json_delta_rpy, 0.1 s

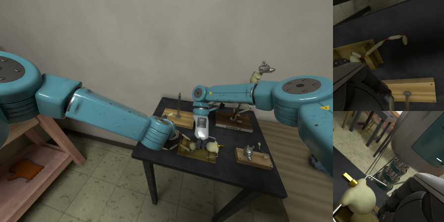R 458 -190 912, -5 -4 -100, -94 33 3, 0, tips 14 46 124, 21 54 126, 4 53 125. L 533 -56 1006, 98 -7 -17, 18 51 84, 10, tips 19 -28 125, 15 -63 125, 7 -43 65. Base. Head -6 40. Camera 149 -8 1379, 76 -8 -64, -10 -99 0

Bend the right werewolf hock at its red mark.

{"left": {"position": {"x": -0.4, "y": -1.5, "z": -0.3}, "rotation": {"roll": 4.0, "pitch": -1.1, "yaw": 0.0}, "grip": 0.00}}
